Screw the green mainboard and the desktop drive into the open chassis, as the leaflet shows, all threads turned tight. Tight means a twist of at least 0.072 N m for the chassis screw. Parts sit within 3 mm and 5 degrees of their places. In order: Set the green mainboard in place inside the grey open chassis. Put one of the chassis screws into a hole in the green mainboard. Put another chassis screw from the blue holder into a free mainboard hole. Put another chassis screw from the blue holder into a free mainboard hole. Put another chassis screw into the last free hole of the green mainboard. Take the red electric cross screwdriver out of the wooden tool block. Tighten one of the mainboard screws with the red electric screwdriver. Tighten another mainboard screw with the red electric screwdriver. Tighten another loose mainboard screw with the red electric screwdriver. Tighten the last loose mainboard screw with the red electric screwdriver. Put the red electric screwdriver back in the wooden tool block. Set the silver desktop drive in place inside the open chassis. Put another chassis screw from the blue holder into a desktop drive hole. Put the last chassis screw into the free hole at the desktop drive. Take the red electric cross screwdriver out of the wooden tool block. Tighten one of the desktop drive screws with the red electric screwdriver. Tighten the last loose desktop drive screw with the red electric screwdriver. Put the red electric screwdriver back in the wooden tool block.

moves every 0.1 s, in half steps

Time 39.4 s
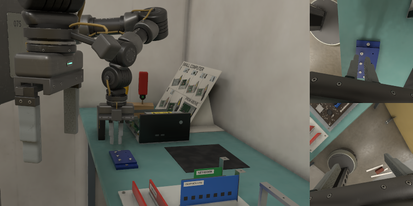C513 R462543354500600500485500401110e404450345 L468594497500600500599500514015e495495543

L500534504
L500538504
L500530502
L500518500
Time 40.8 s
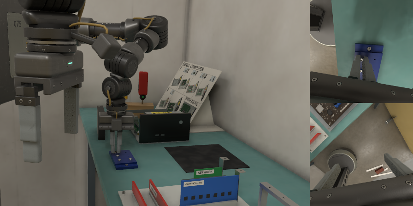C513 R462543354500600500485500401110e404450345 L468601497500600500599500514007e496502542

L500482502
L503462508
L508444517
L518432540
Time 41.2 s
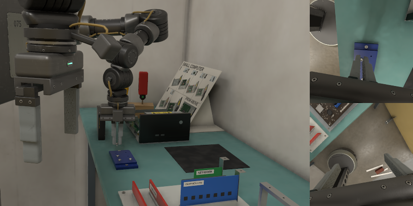C513 R462543354500600500485500401110e404450345 L469594498500600500599500514007e495496545

L526428564e486430582
L532426581
L532430587
L533432589502502500500
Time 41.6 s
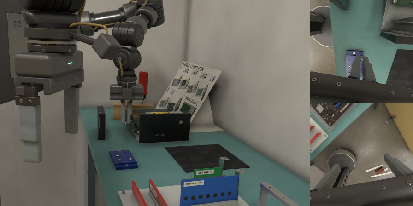C513 R462543354500600500485500401110e404450345 L475578515500600499599500513007e492483565

L531438591
L527452598
L522470608500502500500e441486620
L515488615e437502617
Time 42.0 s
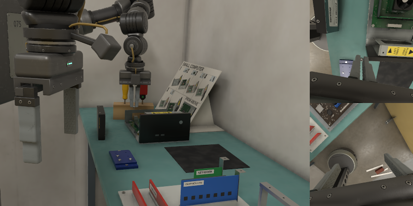C513 R462543354500600500485500401110e404450345 L481569535500600500599500512007e481477589

L509496618500502500500e430512613
L501500618
L495500617
L487500618502502500500e411518595
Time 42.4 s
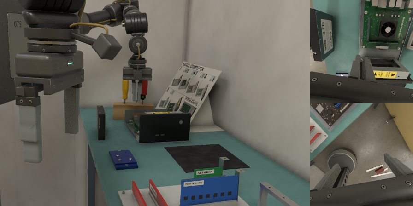C513 R462543354500600500485500401110e404450345 L481569559500600499599500511007e466481612

L481500616e406514583
L479500613e401526580
L476504605
L480522580502502500500
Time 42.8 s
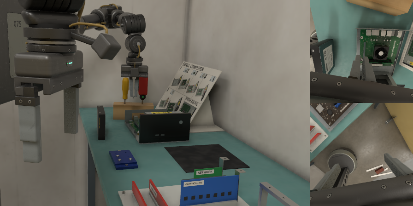C513 R462543354500600500485500401110e404450345 L476570581500600499599500510007e446487629

L485542556
L495560527
L499570508
L502572500
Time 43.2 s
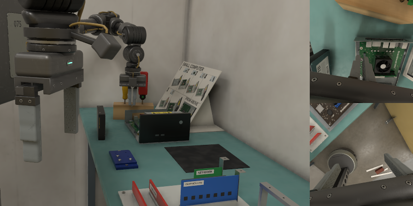C513 R462543354500600500485500401110e404450345 L475582586500600500600500509007e442495632

L500568500
L500552500
L500532500
L500514498
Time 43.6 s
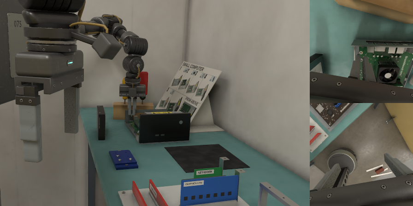C513 R462543354500600500485500401110e404450345 L475592586500600500600500509007e444498632

hold
hold
L500500500
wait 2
L500510500
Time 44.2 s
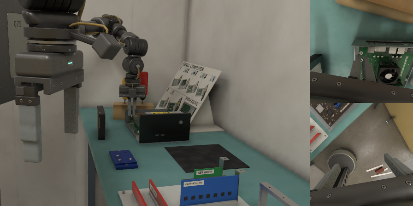C513 R462543354500600500485500401110e404450345 L475592586500600500600500509007e444499632

L500520500
L498530502e504518500
L498534502e502528500
L498530500e500528502
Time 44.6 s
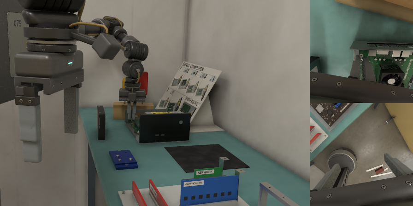C513 R462543354500600500485500401110e404450345 L475597586500600500600500509007e445502631

L500522500
L500512500
L500508500
hold
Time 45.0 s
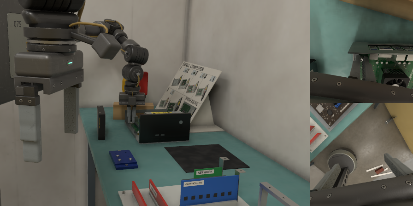C513 R462543354500600500485500401110e404450345 L475600586500600500600500509007e445504631

hold
hold
L500504500500500500510
L500504500500500500508
hold
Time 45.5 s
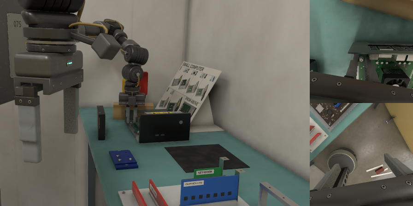C513 R462543354500600500485500401110e404450345 L475601586500600500600500509017e446504631

L500500500
hold
hold
hold
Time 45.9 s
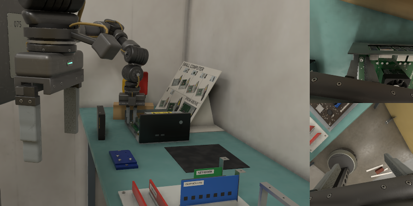C513 R462543354500600500485500401110e404450345 L475601586500600500600500509015e446504631

hold
L500490500
L500476500
L500456500
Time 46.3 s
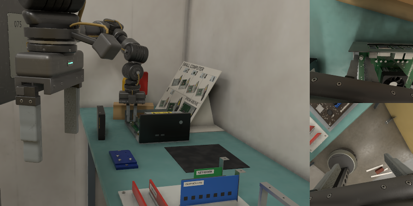C513 R462543354500600500485500401110e404450345 L475598586500600500600500509015e445504631

L500438500
L500426500
L500422500
L500422500
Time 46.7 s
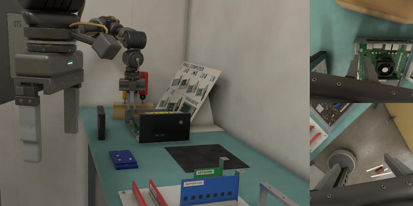C513 R462543354500600500485500401110e404450345 L475583586501600500600499509015e442500633

L500424498e492460501
L505432487500504502500e505448493
L511442471500510502500e524446482
L520466440500522502500e556448460
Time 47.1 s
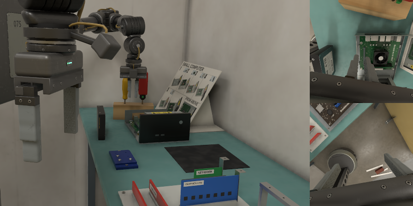C513 R462543354500600500485500401110e404450345 L476570582500600500600500505015e442491632

L532486411500532500500
L538500394500538500500
L537504386500540500500
L533504384500540500500
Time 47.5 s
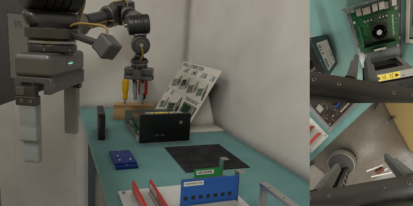C513 R462543354500600500485500401110e404450345 L482570564500600501598500482015e461482617

L527504385498540500500e587472399
L523502383498542500500
L519502384498542500500
L513504382500542500500
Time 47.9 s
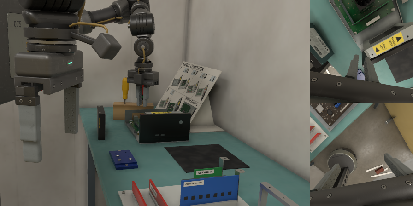C513 R462543354500600500485500401110e404450345 L488571538500600500588501452015e478478596

L507506383500542500500
L499514386498540500500e547498387
L494524390498538498500
L490540394498536498500
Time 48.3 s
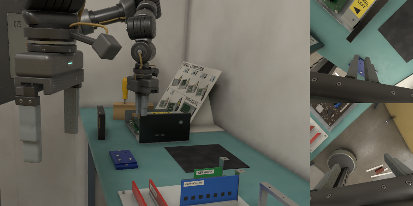C513 R462543354500600500485500401110e404450345 L487574515500600500571500430015e488478572

L486552399500536500500
L484558399500536500500
L482558399498536500500
L481554403498532500500e510540395
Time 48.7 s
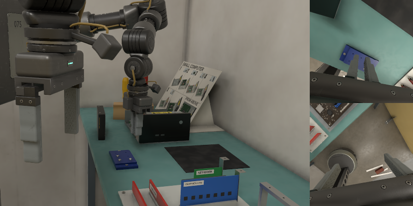C513 R462543354500600500485500401110e404450345 L484586494499600500551500414015e494486550

L480550414498530500500
L484536437500522498500
L490522461500514498500
L496508484
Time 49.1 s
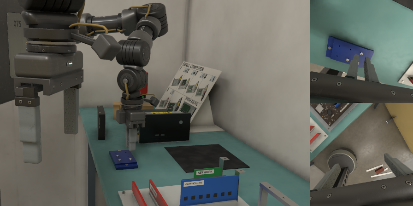C513 R462543354500600500485500401110e404450345 L481592483500600501539501408015e494492534

L500502496498502500500
hold
hold
hold
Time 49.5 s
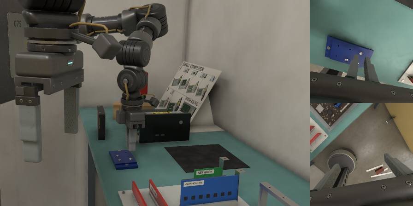C513 R462543354500600500485500401110e404450345 L481592483500600500539500408015e494493534

L500510502
L500522504
L500534504
L500538504
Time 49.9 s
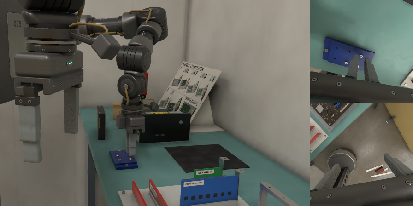C513 R462543354500600500485500401110e404450345 L481597483500600500539500408015e494496534

L500530502
L498520500
hold
L498504500
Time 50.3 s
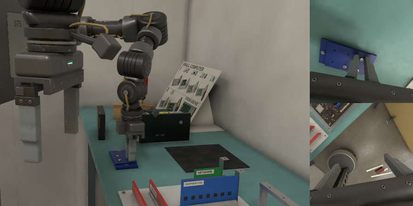C513 R462543354500600500485500401110e404450345 L481601483500600500539500408015e495499533

hold
L500502500500500500485
hold
hold
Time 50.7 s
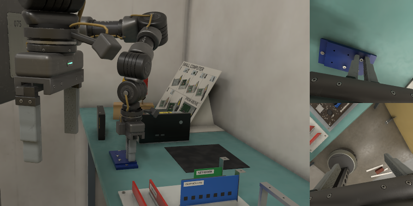C513 R462543354500600500485500401110e404450345 L481601483500600500539500408008e495500533

hold
hold
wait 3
L500492500
L500482502
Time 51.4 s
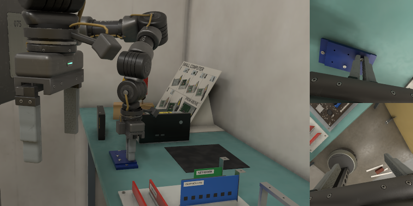C513 R462543354500600500485500401110e404450345 L481601483500600500539500408008e495499533

L503464508
L504448520500504500500
L510440545500510500500e496442547
L519440571500516500500
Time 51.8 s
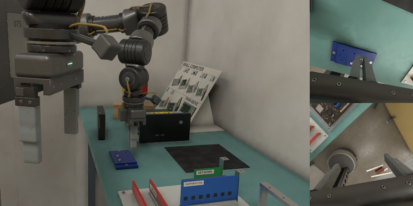C513 R462543354500600500485500401110e404450345 L483590489501600500535500406008e494492539

L523442590500520500500
L525442596500522500500
L525442598502522502500
L525444596502522502500
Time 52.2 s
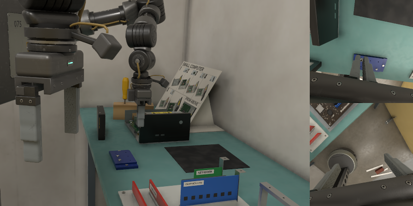C513 R462543354500600500485500401110e404450345 L488578508500600500520500402008e492481559

L523446596500522500500e464454602
L525452598500522500500e460462602
L526464604500522500500e457478601
L528480608502524500500e459494596
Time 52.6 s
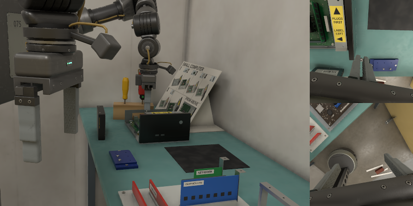C513 R462543354500600500485500401110e404450345 L493570528500600499505499400008e484474580

L529494612502524500500e457504595
L531504610500524500500e454510589
L529512610500524500500
L528518608502526500500
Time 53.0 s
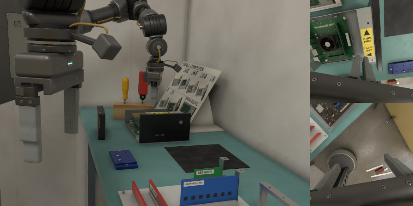C513 R462543354500600500485500401110e404450345 L498570547500600499490499401008e475476599

L528522608502526500500
L528526606500524498500
L528528608500524498500
L528528608502526500500
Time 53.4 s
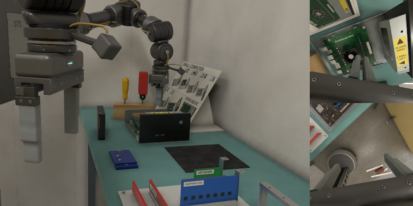C513 R462543354500600500485500401110e404450345 L505576572500600499471499404008e467482612

L528526608502526500500
L526528606502524500500
L526530602500522498500e475534531
L525534592500522498500e484544524
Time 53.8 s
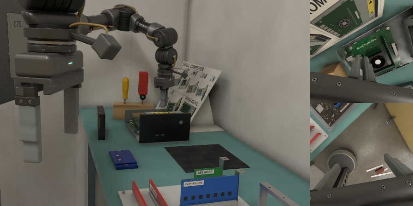C513 R462543354500600500485500401110e404450345 L510582593500600499456499410008e461488619

L518544565500516500500
L509552535502508500500
L503544512e504532502
L502528500e502528502
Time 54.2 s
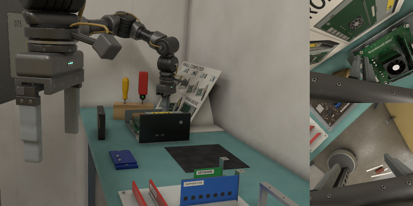C513 R462543354500600500485500401110e404450345 L512591600500600500451500413008e461495620

L500512500
hold
hold
L500500498
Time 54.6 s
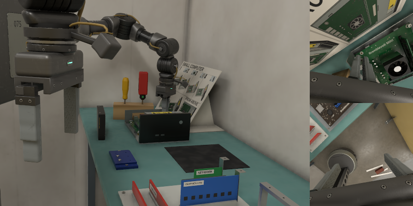C513 R462543354500600500485500401110e404450345 L512592600500600500451500413008e461497621

hold
hold
L500510500
L500520500
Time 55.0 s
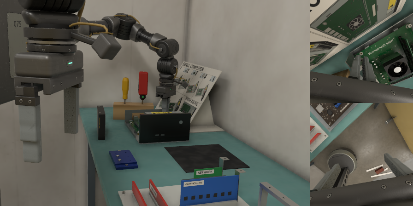C513 R462543354500600500485500401110e404450345 L512593599500600500451500413008e461497620

L500532500
L500536500
L498530500
L498520500
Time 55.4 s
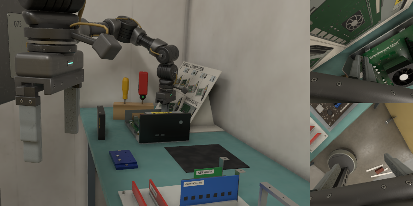C513 R462543354500600500485500401110e404450345 L512599599500600500451500413008e462501620

L500512500
L500508500
L500504500
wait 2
L500502500500502500510
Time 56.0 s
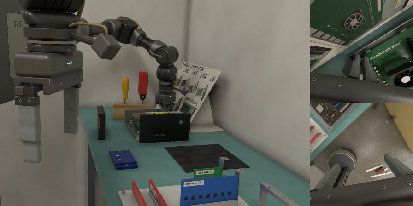C513 R462543354500600500485500401110e404450345 L512601599500600500451500413008e462501620

L500502500500502500507
L500502500500500500500
hold
hold
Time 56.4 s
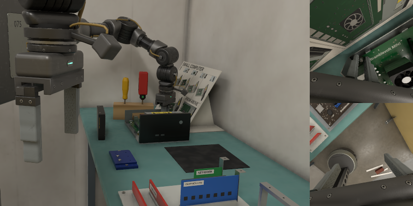C513 R462543354500600500485500401110e404450345 L512601599500600500451500413015e463502619

hold
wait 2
L500492500
L500482500
L500462500
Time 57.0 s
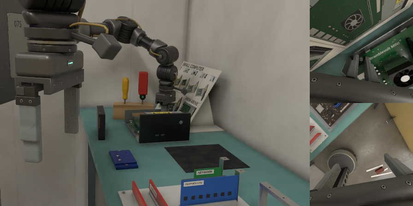C513 R462543354500600500485500401110e404450345 L512599599500600500451500413015e462501620

L500448500
L500436500
L500432500500498500520
L508426499500490500500
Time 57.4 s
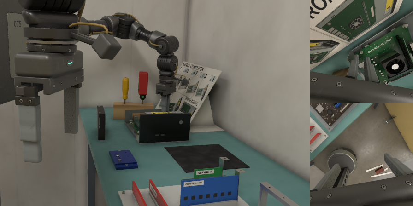C513 R462543354500600500485500401110e404450345 L512588599500600500451500413015e460496621

L518424496500482500540
L528420495500474502539e514458481
L532424495500468502528e518450474
L530434495500472500500
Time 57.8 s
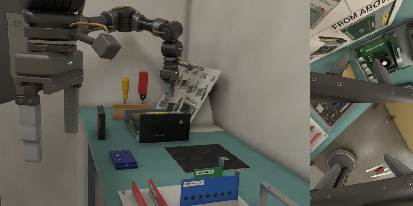C513 R462543354500600500485500401110e404450345 L517572599500600500466500406068e461488618

L520454496500480500500
L510476499500488500500
L504492502e503488494
hold
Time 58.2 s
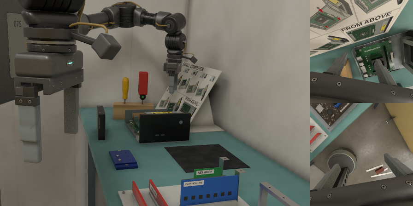C513 R462543354500600500485500401110e404450345 L519566598500600500476500403068e463484616

hold
L500500498
hold
hold
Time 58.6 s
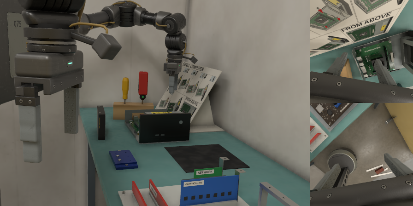C513 R462543354500600500485500401110e404450345 L519566598500600500476500403068e463484616

R500492500e500492500 L500492500e500492500
R500476500e500478500 L500478500e500478500
R500460500e500460500 L500460500e500460500
R498448500e498450502 L498446500e500450500
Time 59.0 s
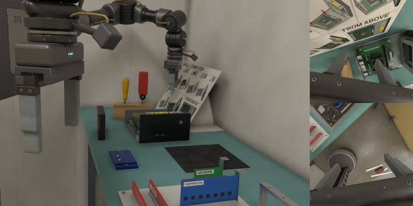C513 R462539354500600500485500401110e404446345 L519562598500600500476500403068e463480616

R498442500e496448504 L498440500e500448498
R500446500e498452502 L500448500e500452498
R500454500e500456500 L500454500e502456500
R500456500e502454500 L500456500e502456500
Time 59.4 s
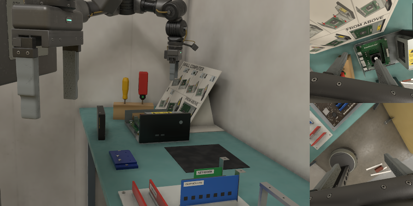C513 R462529354500600500485500401110e403436346 L519552598500600500476500403068e463470616

R500456500e500454500 L500454500e500454500
R500458500e502456500 L498458500e500456500
R500460500e502458498 L498462500e502458500
R500470500e504464496 L500472500e502464500
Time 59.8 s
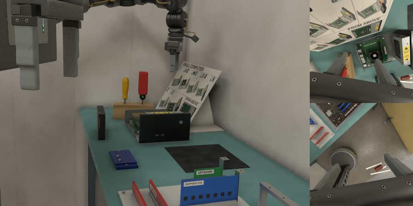C513 R462519354500600500485500401110e404427346 L519542598500600500476500403068e463461616

hold
L500496500
L500500500
hold
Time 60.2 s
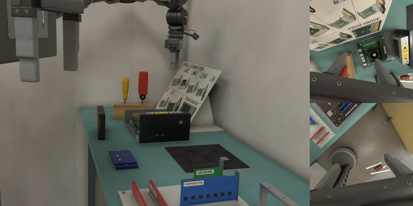C513 R462518354500600500485500401110e404425345 L519541598500600500476500403068e463458616

hold
hold
B496500505
B485500519
